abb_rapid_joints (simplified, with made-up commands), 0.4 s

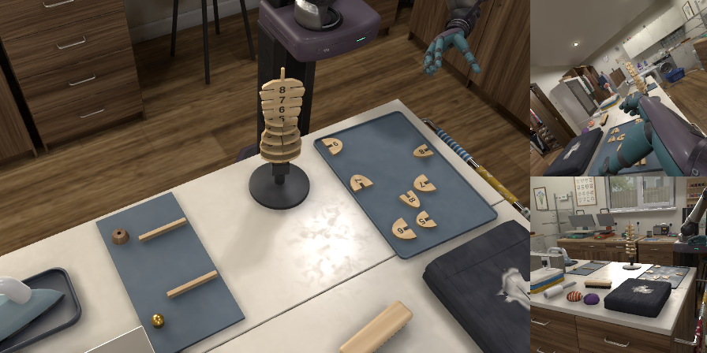R joints -49 39 1 112 104 -96 43, 476 132 1087, 92 -33 -22, -27 -93 25, 96, tips 16 -13 123, 21 105 124, 4 106 125, -12 107 122, -28 104 102. Torso joints 713. Base. Camera 1223 -823 1950, -57 32 -75, 48 88 1
MoveAbsJ [-49.1,39.5,1.1,111.6,103.8,-96.4,42.7], v10, fine, tool0;
g_MoveTo 96.0;
Set_thumb [15.5,-12.5,122.5];
Set_index [20.6,105.5,124.0];
Set_middle [4.2,106.5,125.2];
Set_ring [-12.4,106.8,121.8];
Set_little [-28.3,104.3,102.3];
Set_torso [713.2];
Set_base [0.0,0.0,0.0];

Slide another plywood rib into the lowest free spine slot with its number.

MoveAbsJ [-38.3,37.6,-0.5,111.6,96.0,-84.2,8.0], v200, fine, tool0;
Set_thumb [15.4,-12.6,122.5];
Set_index [20.7,105.4,124.0];
Set_middle [4.3,106.4,125.2];
Set_ring [-12.3,106.7,121.8];
Set_little [-28.4,104.4,102.2];
Set_base [0.0,-0.1,0.0];
